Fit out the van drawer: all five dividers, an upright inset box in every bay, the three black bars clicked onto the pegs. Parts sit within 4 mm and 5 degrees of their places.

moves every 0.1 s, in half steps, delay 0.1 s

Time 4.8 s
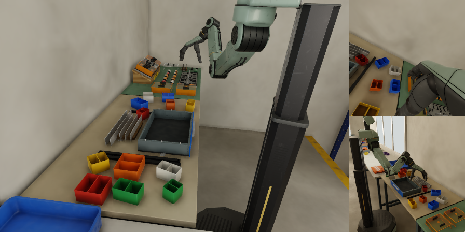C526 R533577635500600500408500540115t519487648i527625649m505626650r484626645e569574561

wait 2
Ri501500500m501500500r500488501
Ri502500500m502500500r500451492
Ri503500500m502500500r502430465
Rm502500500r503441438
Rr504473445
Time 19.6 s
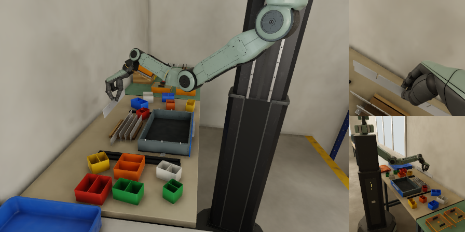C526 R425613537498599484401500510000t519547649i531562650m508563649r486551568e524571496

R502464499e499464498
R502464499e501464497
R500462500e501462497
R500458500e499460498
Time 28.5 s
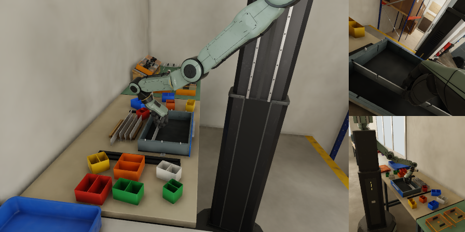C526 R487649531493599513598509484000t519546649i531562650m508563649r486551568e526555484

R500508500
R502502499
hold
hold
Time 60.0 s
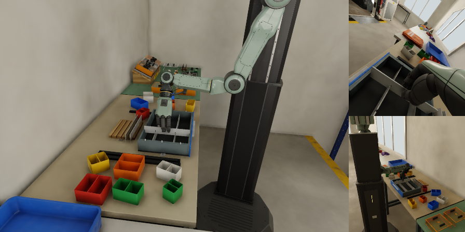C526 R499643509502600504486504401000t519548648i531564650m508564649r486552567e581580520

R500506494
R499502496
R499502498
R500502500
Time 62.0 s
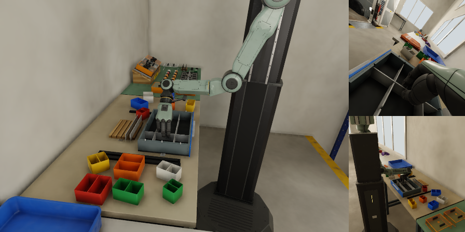C526 R499651509500600492486492401000t519548648i530564650m508565649r486552567e579579523

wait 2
Rt500507498i500496499m500496499
Rt499500500i500499500m500499500
Rt500499500i500501500m500501500
hold
Rt500499500i499501500m500501500
Ri500501500m500501500
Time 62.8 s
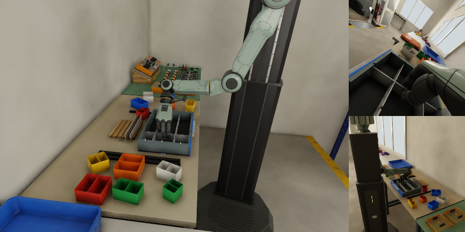C526 R499652509500600492486492401000t519546648i531565650m508566650r486552567e578579523

Rt500495500i500505500m500505500r500500501
Rt501494500i500506500m500505500r500498505
Rr500497508
Ri500503500m500502500r500497508
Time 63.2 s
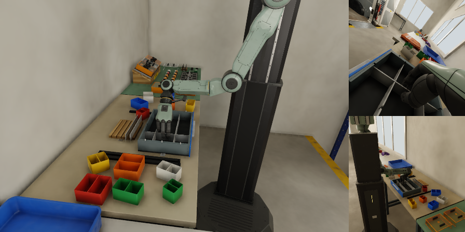C526 R499652509500600492486492401010t519541648i530570650m508571650r487550570e579579523

Rr500499506
Rr500500504
R500488500r500500503
R500466500
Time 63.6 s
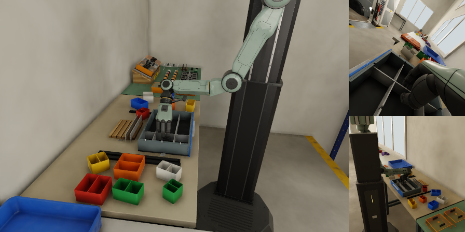C526 R499651509500600492486492401013t520540648i531572650m508572650r487549578e579579523

R496442501500504500500
R489422506500510500500
R471432515500524500500
R449466525502542499500
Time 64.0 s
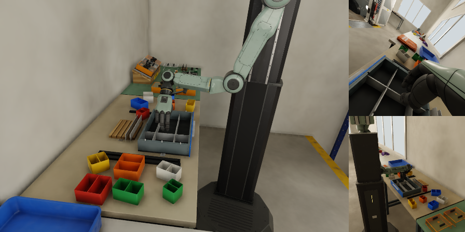C526 R497638510499600492480492402013t520540648i531572650m508572650r487548579e581579522

R435492532504554499500
R432500535504558499500
R432502535502560499500
R434500534502560499500
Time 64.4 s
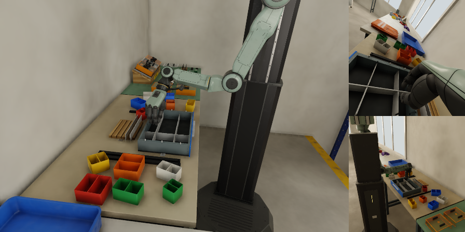C526 R483636517498600495443495418013t520540648i531572650m508572650r487548579e579579523

R434500534504558501500
R431500533504558501500
R431502533504560499500
R429500534504560499500
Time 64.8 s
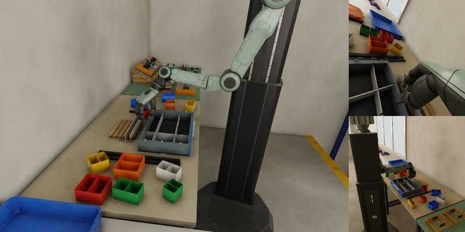C526 R468636524498600497413497450013t520540648i531572650m508572650r487548579e576578523

R431500533504558499500
R431504533504558499500
R439506531504552501500
R451508524503540501500
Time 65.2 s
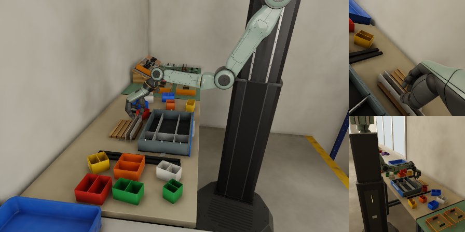C526 R453636532500600499400500492013t520540648i531572650m508572650r487548579e568575523

R467510516503528501500
R482508509502516499500
R493504505502508499500
hold
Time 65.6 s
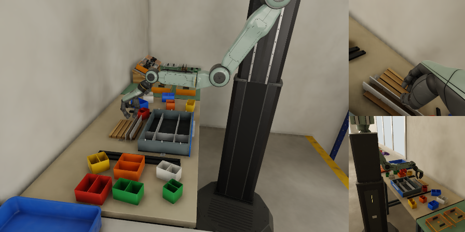C526 R447638535501600499401501510013t520540648i531572650m508572650r487548579e562572523

R500500500
hold
hold
R504528501
R507556502499500503500
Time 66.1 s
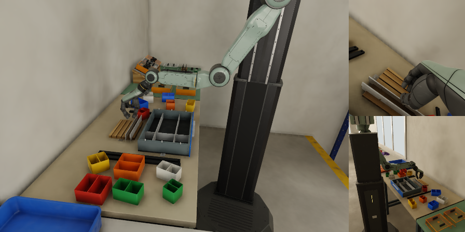C526 R447638535501600500401501511013t520540648i531572650m508572650r487548579e562572522

R507558502
R503544501
R500530500
R500520500
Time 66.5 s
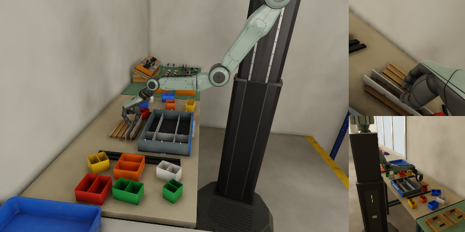C526 R448649535500600500401500511013t520540648i531572650m508572650r487548579e561572523

R502510499t500499501
hold
R504502499
Rt499497501
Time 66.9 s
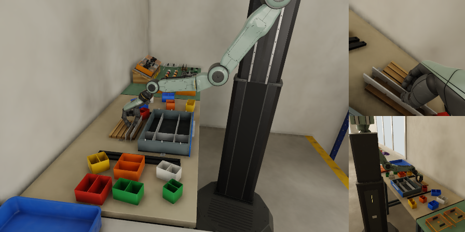C526 R448652535500600500401500511011t520542648i531572650m508572650r487548579e560571523

Rt499496501
R502502499t499495501
hold
Rt500502500i500496500m500497500
Rt500504500i500494500m500495500
Rt500504500i500494500
Rt500504500i500494500m500495500
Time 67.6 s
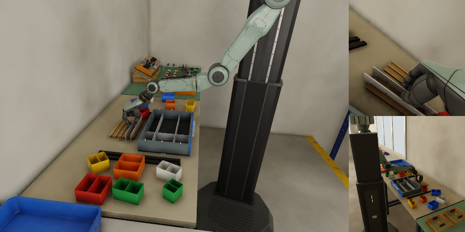C526 R448652535500600500401500511004t519545648i531568650m508568650r487548579e560571523

Rt500504500i500494500m500495500
Rt500499500i500498499m500495500
Rt500504498i499497498m500499499
Rt501511496i499495497m500497497r500500497
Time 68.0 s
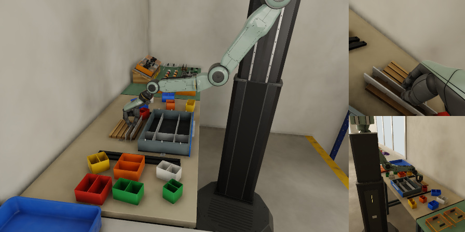C526 R448652535499600500401499511000t519545649i531565651m508564651r487548579e560571523

Rt502517494i498492497m500495496r500500496
Ri498491497
Rm499494497r500500497
R500494500r500500497
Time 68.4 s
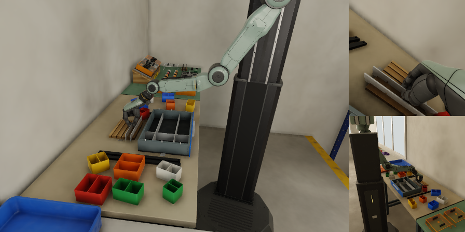C526 R448652535499600500401500511000t520548648i531565650m509565649r487548576e560571523

R500490500r500500497
R500484500r500501497
R502472499r500501497
R502458499
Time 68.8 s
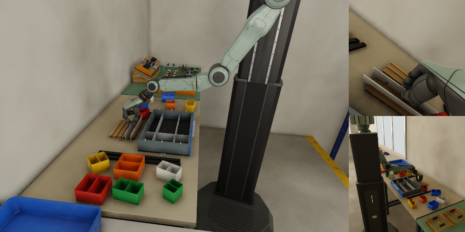C526 R448649535499600500401500511000t520548648i531564650m508565649r487549572e561571523

R500444500r500501497
R500432500
R500432500
R500442500r500502499
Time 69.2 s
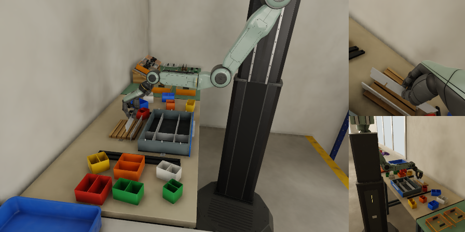C526 R448636535499600500401499511000t519548648i531564650m508565649r487550568e563573522

R500462500
R500484500
hold
R498498501
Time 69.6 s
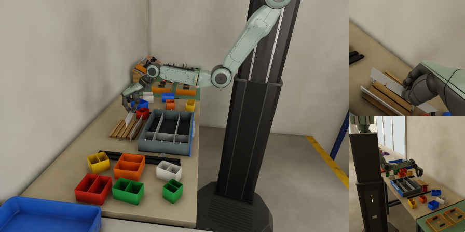C526 R448630535499600500401500511000t519548648i531564650m508565649r487552568e564573522

hold
hold
R515500505500510500500
R527500509500522500500
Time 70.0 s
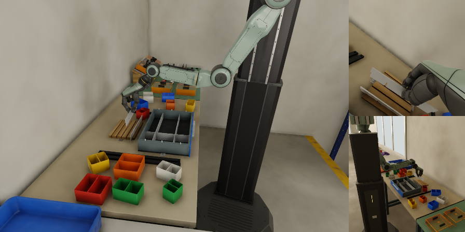C526 R448630535499600500401500512000t519548648i531564650m508565649r487552568e563573522

R541500513501532502500
R552498515501540502500
R560500519501546502500
R562500520503550501500
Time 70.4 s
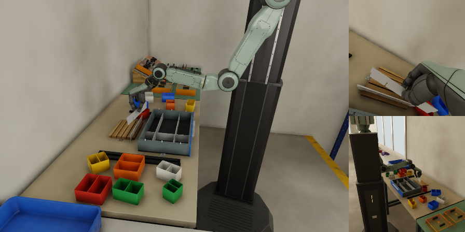C526 R458630539498600500407498537000t519548648i531564650m508565649r487552568e572577520

R565502521503552501500
R563502522502552499500
R563500522502552499500
R563500522503552501500
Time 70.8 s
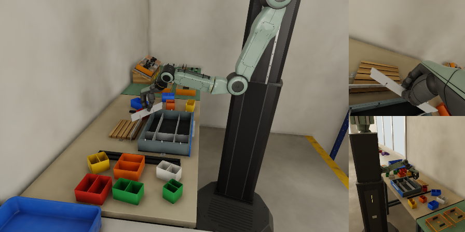C526 R472630543497600502429497570000t519548648i531564650m508565649r487552568e583580517

R565502521502552499500
R565500521502552499500
R563500522504552499500
R562502520503552497500
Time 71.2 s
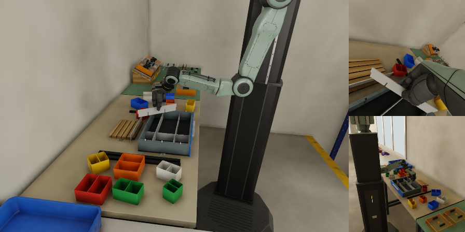C526 R486630548496600504461495592000t519548648i531564650m508565649r487552568e589582516

R562504520501552497500
R562508520502550499500
R551512518503540497500
R536512512503530497500
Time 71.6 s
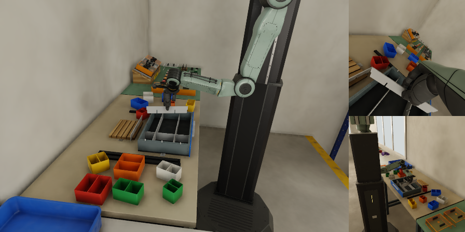C526 R499631553498600506498493600000t519548648i531564650m508565649r487552568e591582515

R522508507501520497500
R512506504499510498500
R505504502499504498500
hold
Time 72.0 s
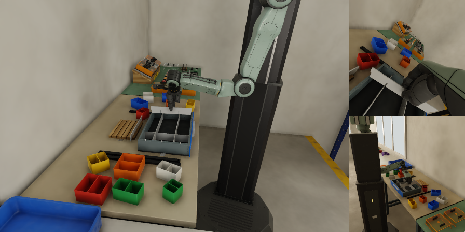C526 R504633554500600507511493599000t519548648i531564650m508565649r487552568e591582515

hold
R501514497494504496500
R503528497487508492500
R498522501483506495500
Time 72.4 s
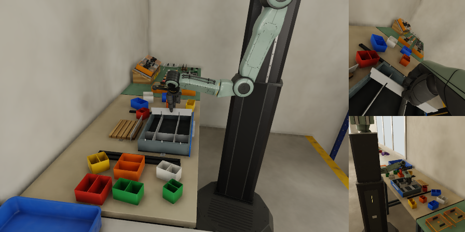C526 R504635554503600504513496599000t519548648i531564650m508565649r487552568e589582516

R495510504485504501500
R499508504492502507500
R505514502496500512500
R504516501
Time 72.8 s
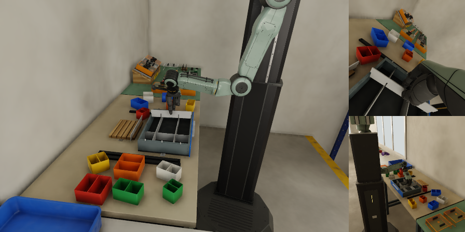C526 R504639554501600495515505599000t519548648i531564650m508565649r487552568e588581517

R502512499
R499508498
R502506499
R504504499
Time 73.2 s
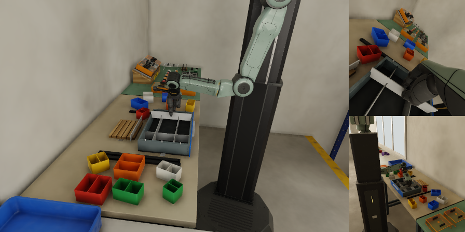C526 R504641554498600495515505599000t519548648i531564650m508565649r487552568e590582517

R504504499
R502508499
R500512500
R501510502
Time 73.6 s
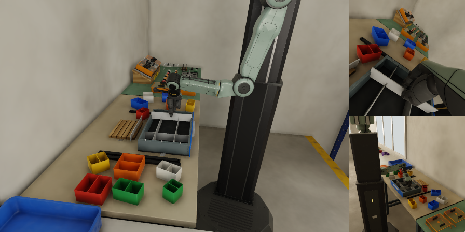C526 R504643554498600495515505599000t519548648i531564650m508565649r487552568e590582517

R501508504
R501510504
R499510504
R500504506
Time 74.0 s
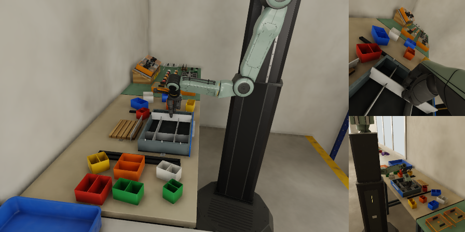C526 R504644555498600495515506599000t519548648i531564650m508565649r487552568e590582517

R502502506501500502500
hold
R501502502
hold
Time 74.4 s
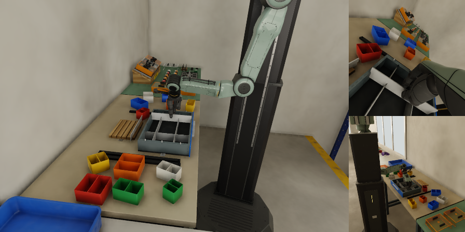C526 R504644555497600495515506599000t519548648i531563650m508565649r487552568e591582517

hold
hold
R501504497509500497500
R500508494517500494500
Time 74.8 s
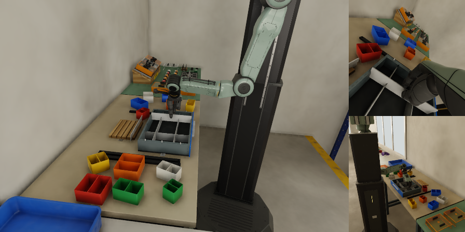C526 R504644555498600496515505599000t519548648i531563650m508564649r487552568e591582517

R498508494513500495500
R497506499
R499504503501500502500
R501504504
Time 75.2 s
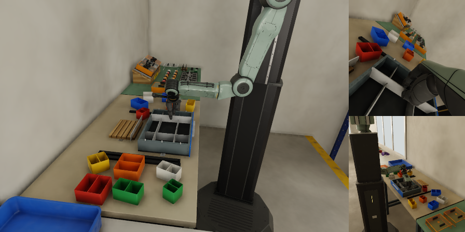C526 R504646554501600503515497599000t519548648i531563650m508565649r487552568e589582516

R503504501503500503500
R501506497507500502500
R501512497
R502518499
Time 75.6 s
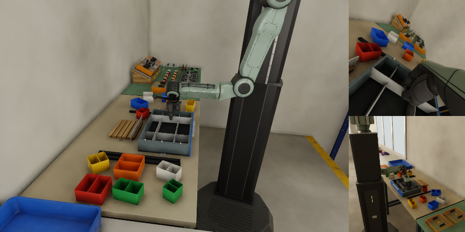C526 R504648554499600506515494599000t519548648i531563650m508565649r487552568e590582516

R503520501
R500518500
R500510500
hold
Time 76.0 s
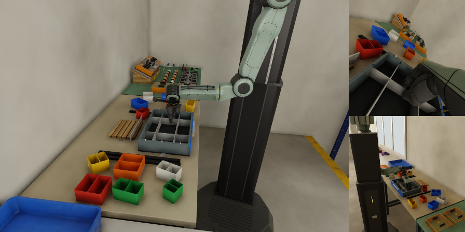C526 R504651554499600506515494599000t519548648i531563650m508565649r487552568e589582516

hold
Rt501507498i499496499m500497499
Rt501500500i500500501m500499500
Rt500499500i500501500m500501500
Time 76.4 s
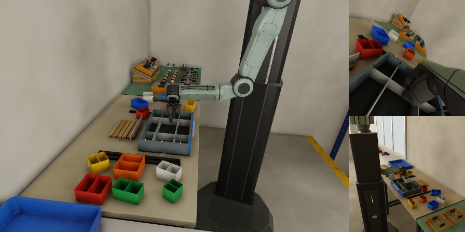C526 R504651554499600506515494599000t519548648i531564650m508565649r487552568e589582516

hold
Rt500500499i500501499m500501500
Rt500499500i500502500m500502500
Rt500495500i500506500m500505500r500500501
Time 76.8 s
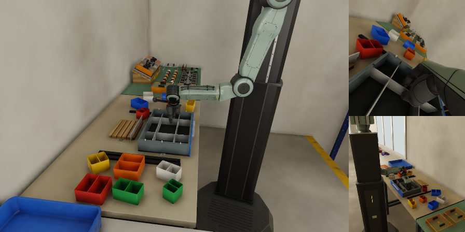C526 R504652554499600506515494599001t519546648i531565650m508566649r487552568e589582516

Rt500494500i500507500m500505500r500498505
R500500500r500499506
Rt500498501r500499506
R500488500r500499506
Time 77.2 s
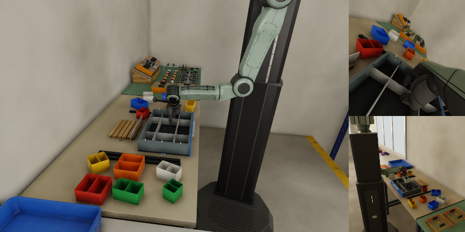C526 R504652554499600506515494599013t519540648i531572650m508571649r487551573e589582516

R500464500m500501501r500498505
R497440499500496500500r500498504
R488422496500488500500m500501500
R472434487500474500500
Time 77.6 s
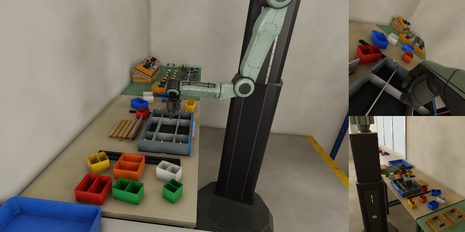C526 R504642554499600506513494599013t519540649i531572650m508572650r487548579e590582515

R452468479499456498500
R438494476497444499500
R434500475497440499500
R434500475497438499500
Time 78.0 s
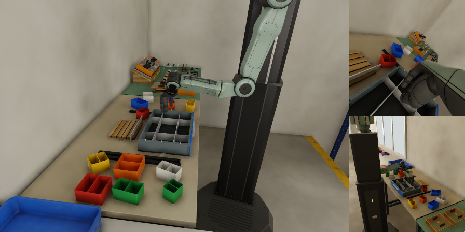C526 R492636549498600504478495597014t519540649i531572650m508573650r487548579e591582515

R436500474498438501500
R436500474498440501500
R435500472497440499500
R433500473496438499500
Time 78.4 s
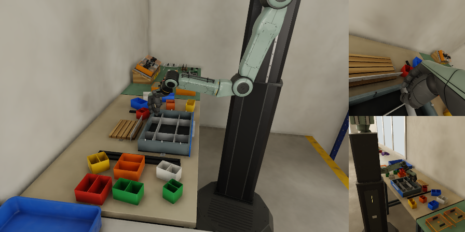C526 R478635544498600502437497577014t519540649i531572650m508573650r487548579e588582516

R434502475496438501500
R436502474498440501500
R434502475499440498500
R441506477497446499500
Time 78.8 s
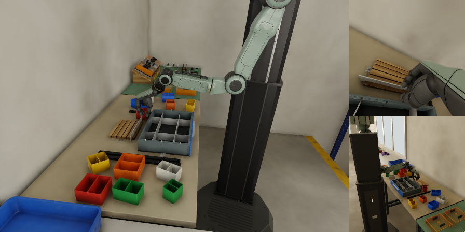C526 R464636538500600501409499541014t519540649i531572650m508573650r487548579e581580518

R453510483498458501500
R468510488498472501500
R483508493498484501500
R494504496498492501500
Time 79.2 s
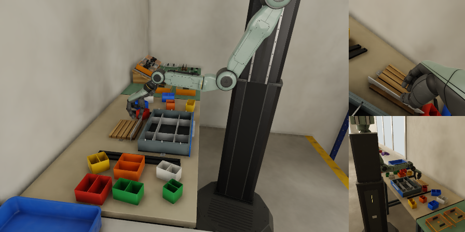C526 R455638534501600500401501513014t519540649i531573650m508573650r487548579e570576521

R499502498
hold
hold
hold
R503528501501500502500
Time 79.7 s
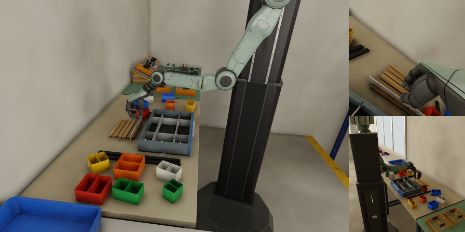C526 R454638534500600500401500511014t519540649i531573650m508573650r487548579e569576521

R505554502
R504558501
R500544500
R500530500
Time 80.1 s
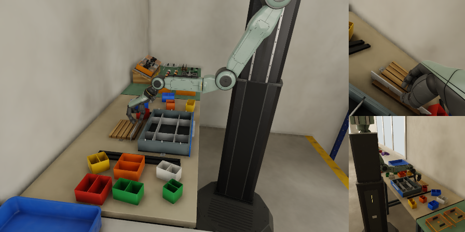C526 R455647534500600500401500511014t519540649i531573650m508573650r487548579e569575521

R502520499
R502510499
hold
hold
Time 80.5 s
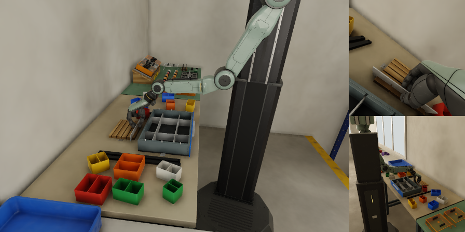C526 R455652534500600500401500511014t519540649i531573650m508573650r487548579e568575522

Rt500503500i500498500m500499500
Rt500506500i500495500m500496500
Rt500506500i500495500
Rt500506500i500494500m500495500
